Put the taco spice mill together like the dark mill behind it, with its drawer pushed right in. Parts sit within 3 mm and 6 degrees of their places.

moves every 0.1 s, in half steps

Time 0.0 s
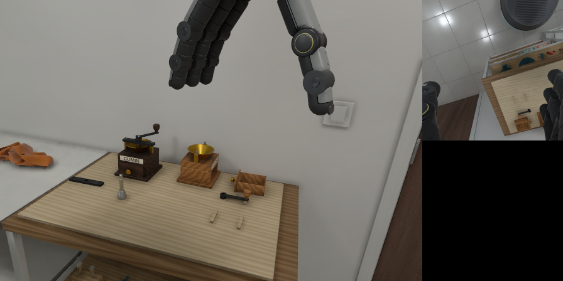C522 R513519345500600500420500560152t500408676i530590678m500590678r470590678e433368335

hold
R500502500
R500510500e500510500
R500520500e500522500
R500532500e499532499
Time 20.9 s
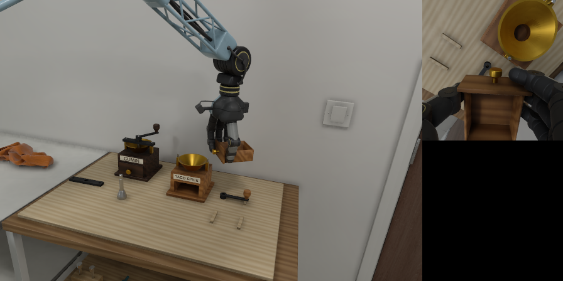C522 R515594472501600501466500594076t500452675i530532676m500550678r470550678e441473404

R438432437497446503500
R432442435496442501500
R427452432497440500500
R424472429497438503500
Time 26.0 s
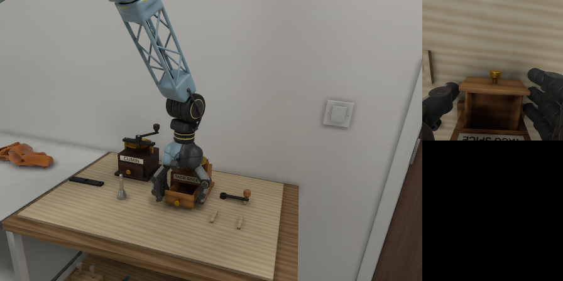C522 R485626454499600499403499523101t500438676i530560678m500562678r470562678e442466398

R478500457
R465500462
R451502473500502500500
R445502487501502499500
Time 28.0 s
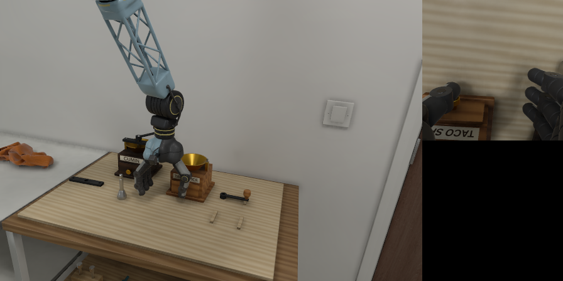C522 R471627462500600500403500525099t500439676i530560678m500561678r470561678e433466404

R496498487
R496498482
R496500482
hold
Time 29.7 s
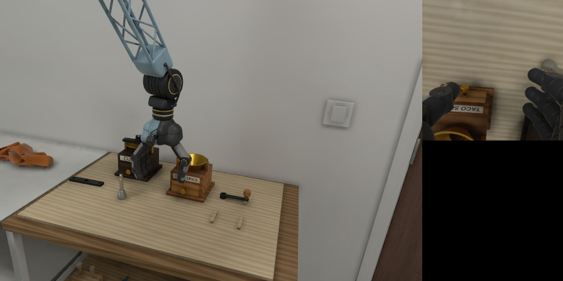C522 R470612459500600500403500525099t500438676i530560678m500561678r470561678e430455396

Rt500489503i500526498m500514502r500525498
Rt500476501i500547490m500523501r500551486
Rt500477500i500547484m500524499r500547483
hold
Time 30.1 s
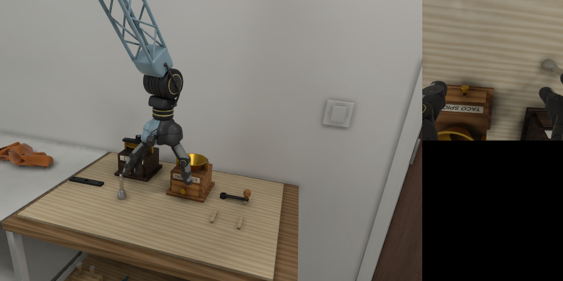C522 R470612458500600500403500525149t500415678i530610668m500587679r470612666e430455396

Rt500492498i500516489r500514491
Rt500495498i500511491r500507495
Rt500496498r500506496
R499498499t500499499m500498500r500505496
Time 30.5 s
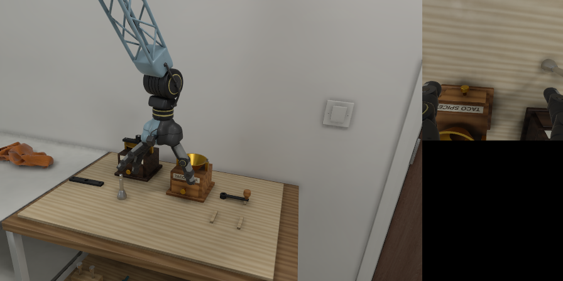C522 R470612458500600500403500525152t500409676i530623658m500590678r470622659e430455396

R494490500500498500500t500504500m500495500
R484478501t500508500m500492500
R458470505500494500500t500510499m500491499e466474494
R431468507500492500500t500510499m500490499
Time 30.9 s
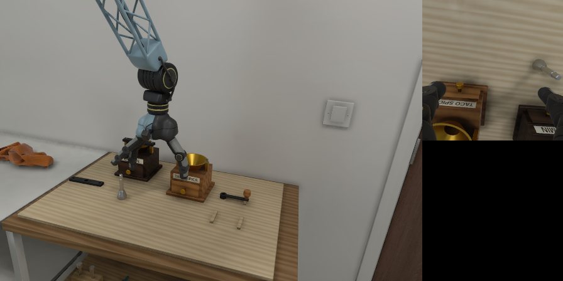C522 R464607459500600500402500522138t500418676i530624657m500580678r470621660e426452395

R407476508500490500500t500509499m500490499
R398486508500488500500t500507500m500490500
R401502508500488500500t500506500m500490500
R412514508500488500500t500506500m500489500
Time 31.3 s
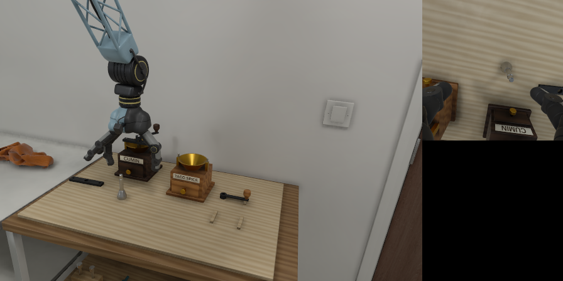C522 R446605461500600500401500515120t500426676i530624657m500569678r470621660e416446394

R441522505t500507500m500488500
R467522501499496501500t500508500m500488500
R489514500t500508500m500489500
Rt500508500m500489500
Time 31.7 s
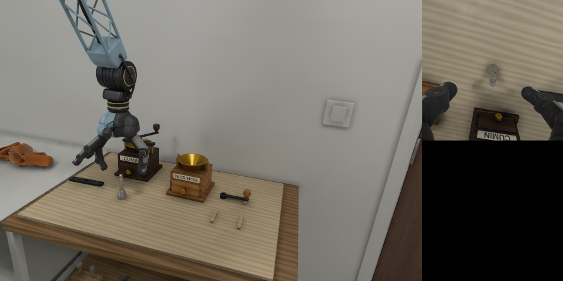C522 R438609461500600500401500511098t500434676i530624657m500555678r470621660e413448397

Rt500509499m500489495
Rt500509500m500488490
Rt500509500m500489486
Rt500509500m500490487
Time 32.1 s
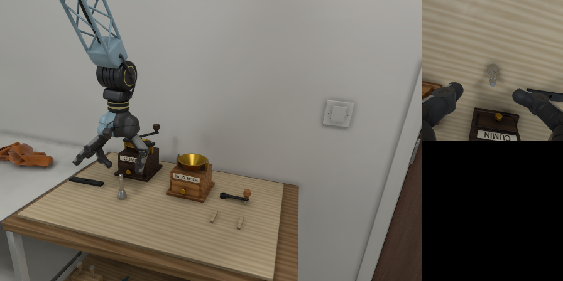C522 R438609461500600500401500511070t500444676i530624657m500537666r470621660e413448397

Rt500509498m500490492
Rt500510493m500490496
R500500500500506500500t500511489m500490499
R500502500500512500500t500511485m500494500
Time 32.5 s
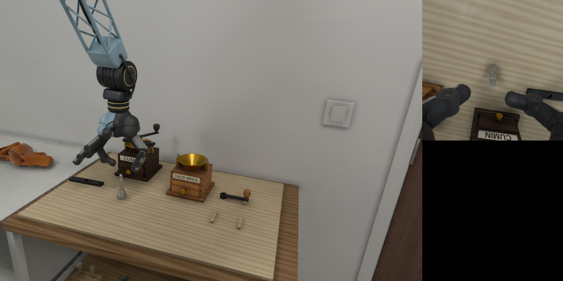C522 R438609461500600500401500514045t500458668i530624657m500526660r470621660e413448397

R500502500500520500500t500510488m500495500
R501504499500530500500t500510492m500497500
R501508499500542500500t500508497e476504515
R499514499500550500500t500506500
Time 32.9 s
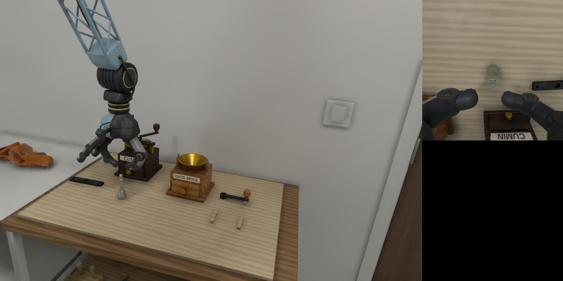C522 R438611461500600500407500537030t500469657i530624657m500522660r470621660e410448399

R497522500500552500500t500505501
R499528499500550500500t500506501
R500536497500542500500t500502500i500499501m500497499r500503497
R499538499500532500500t500501500i500501500m500499500
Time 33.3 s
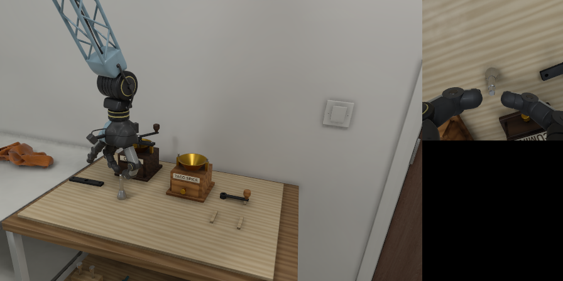C522 R437617461500600500424500566024t500474658i530624657m500521660r470621660e407452404

R500532500500518500500
R500522500500508500500t500502499i500498502m500497499r500503497
Rt500502500i500499500m500498500r500504496
Rt500505500m500495500
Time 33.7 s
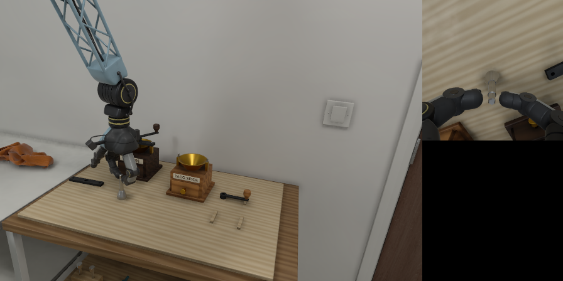C522 R438621461500600500429500570021t500475658i530623658m500519660r470620661e407455407

Rt500505500i500501499
Rt500505500m500495500
Rt500504500m500495500
Rt500504500m500495500
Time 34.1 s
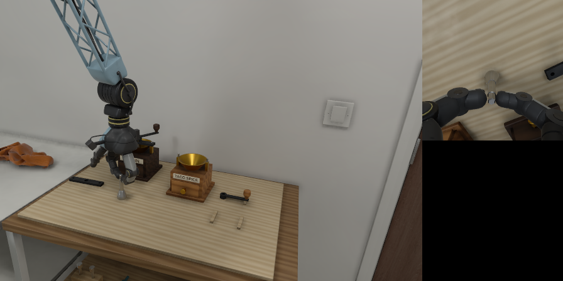C522 R437621461500600500429500570010t500480658i530625657m500513660r470620661e407455407

Rt500504500m500495500
Rt500505499m500495500
Rt500501499m500498499
Rt500502498i500496503m500495497r500503498
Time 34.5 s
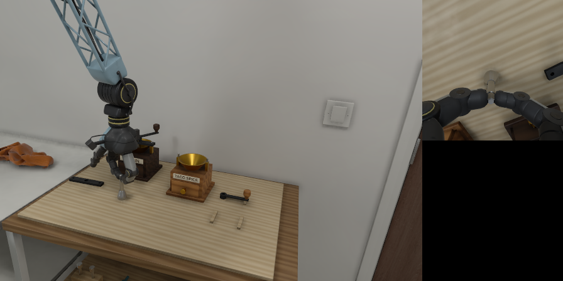C522 R437621461500600500429500570006t500482659i530624657m500511661r470620661e407455407

Rt500504496i500493506m500492494r500498501
Rt500505496i500492506m500491494r500494505
R500500500t500506497i500492506m500490495r500492506
Ri500492506r500492506
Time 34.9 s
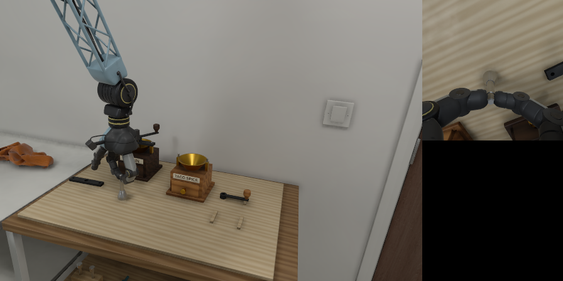C522 R437621461500600500429500570005t500482657i530615664m500510660r470614666e407455407

Ri500492505r500492505
Ri500492505r500492505
R500498500i500492505r500492505
R501486501i500492504r500492504
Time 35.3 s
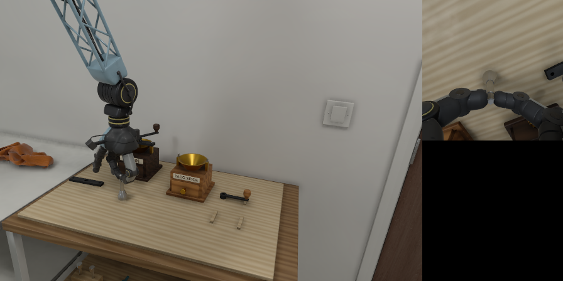C522 R437621461500600500429500570005t500482658i530607670m500510660r470606671e407455407

R506470503500502500500i500492504r500494503
R521444507501506499500i500493504r500496502
R538424513500512500500r500495502
R559418520500518500500i500495503
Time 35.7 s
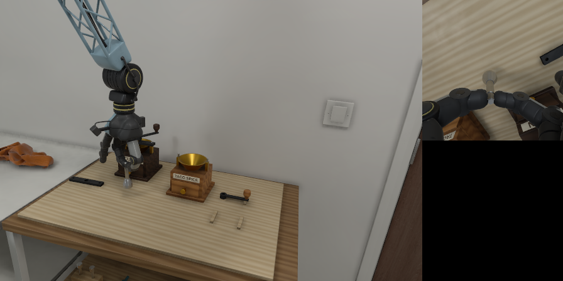C522 R443608463500600500433499574005t500482658i530598675m500510660r470598675e406450402

R575422527500522500500e504488484
R585432532499524501500
R589438533499526501500
R595446533500528500500
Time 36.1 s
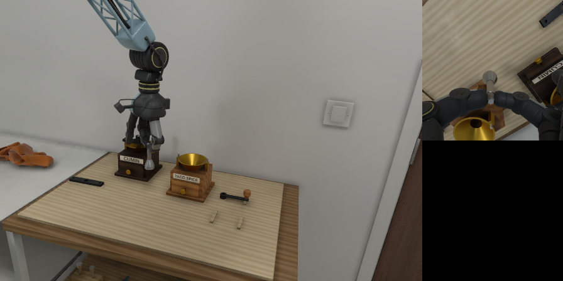C522 R460595470499600500447499585005t500482658i530595676m500510660r470596676e409449400

R596452535500528500500
R597458536500530500500
R599464537500530500500
R595474536500528500500
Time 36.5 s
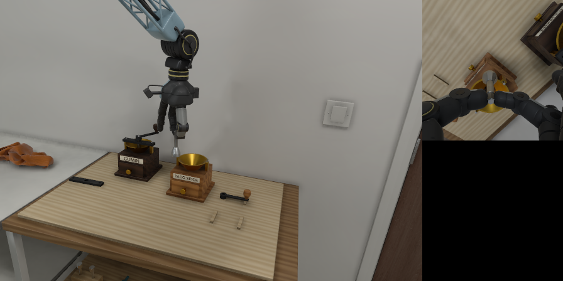C522 R480586477499600500466500594005t500482658i530595676m500510660r470596676e416454403

R586484530500524500500
R561500522501518499500
R534510511501510499500e511526517
R511512506501504499500
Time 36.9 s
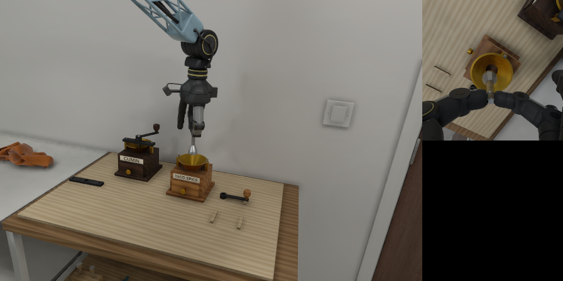C522 R491586481498600500476499597005t500482658i530595676m500510660r470596676e423462407

R503510503
hold
hold
hold
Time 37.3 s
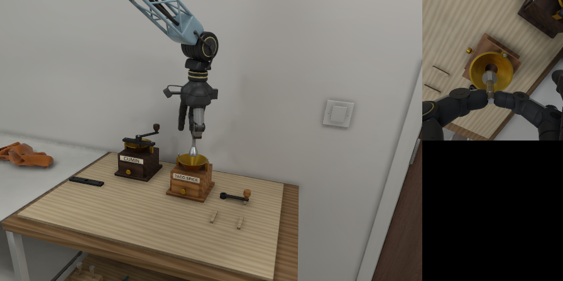C522 R492588481499600500477499597005t500482658i530595676m500510660r470596676e423463408

R497500500
R499504499
R499510499503500500500
R499520499506500500500
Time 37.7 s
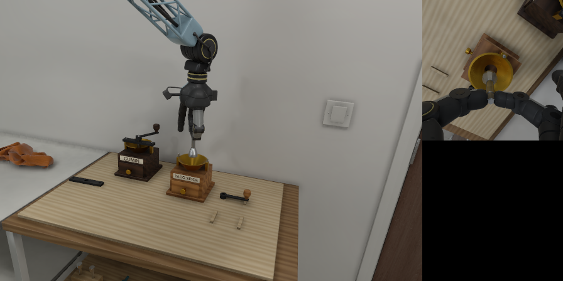C522 R491589481499600502477498597005t500482658i530595676m500510660r470596676e423463407

R500528497506500500500
R501534499
R501536499503500500500
R499534499
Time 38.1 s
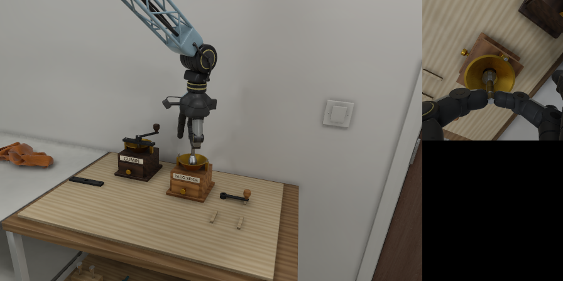C522 R491596481499600504477496597005t500482658i530595676m500510660r470596676e424465408

R499530499
R500530500
R500530500
R500528500
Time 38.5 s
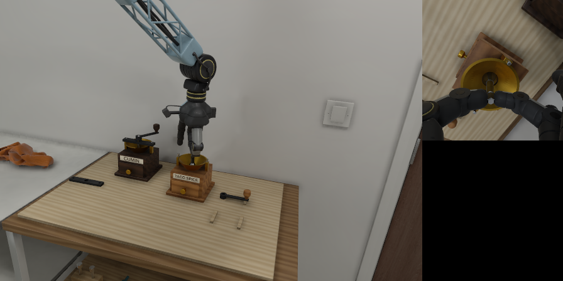C522 R491602481499600504477496597005t500482658i530595676m500510660r470596676e426468409

R500522500
R500512500
hold
hold
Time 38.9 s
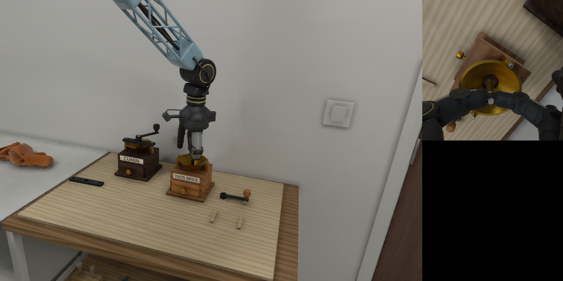C522 R491605481499600504477495597005t500482658i530595676m500510660r470596676e427469410

hold
Rt500504498m500492495r500499500
Rt500501500m500497499
Rt500499500m500501500r500501500
Rr500501500
Rt500499500m500501500
Rt500499500m500501500
Rt500497500m500503500
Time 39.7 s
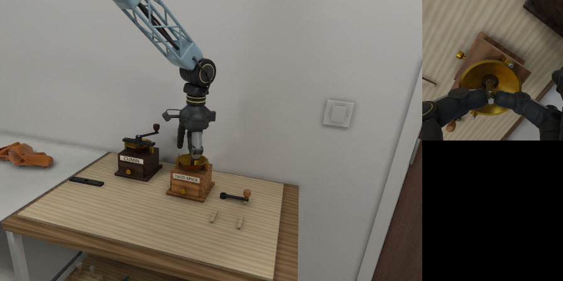C522 R491605481499600504477495597008t500481658i530595676m500512661r470596676e427469410

Rt500492500i500510495m500509499r500509495
Rt500494500i500517491r500517491
Rt500497500i500517490m500506500r500517490
Rt500501500i500516489r500516489
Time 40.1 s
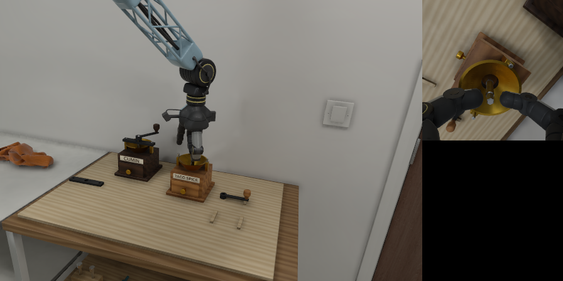C522 R491605481499600504477495597022t500475658i530611667m500520660r470612667e427469410

Rt500502500i500514490r500513490
R499498499t500501500i500511492m500501500r500510492
R493490499500502500500t500497500i500506495m500504500r500506495
R480480500500504500500i500502498
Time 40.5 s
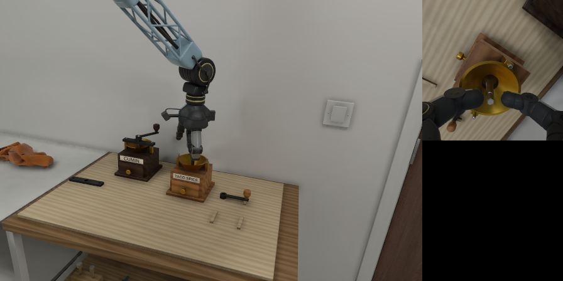C522 R490604481499600505477495597024t500475658i530623659m500523660r470623658e426469410

R458466500500506500500i500502498
R434458498499510501500r500501499
R414456501499512501500i500504496
R402458501497514500500e424454494
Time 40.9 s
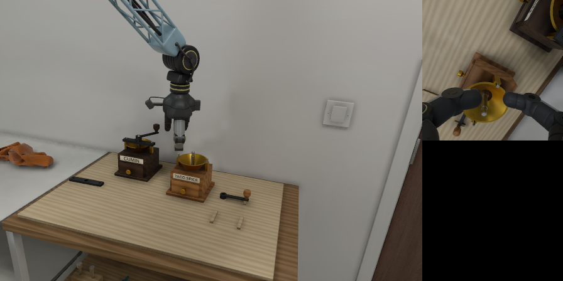C522 R476596481499600505485495599028t500473658i530622659m500524660r470624657e418460408

R397464501497516500500e418456494
R394466501497516500500i500504496
R393472499497514500500i500503497
R394478498497514500500
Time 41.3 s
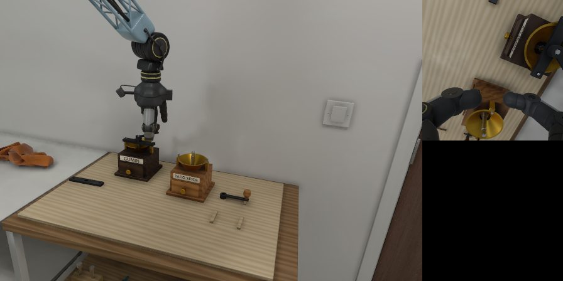C522 R454590481500600503496497600028t500473658i530622660m500524660r470625657e401452405

R390486499496516501500
R390492499496516501500
R393502499497516500500i500503497
R393510499497516500500e432492497
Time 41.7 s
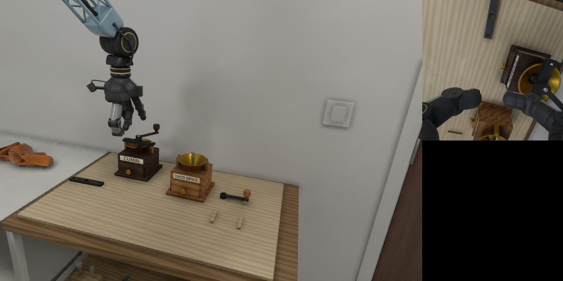C522 R435589481500600502506498600028t500473658i530621660m500524660r470625657e388447403

R393522499499514501500e434500504
R397536501499514501500i500503497e439508510
R409554500499514499500e449518517
R418570500497512500500e457530525
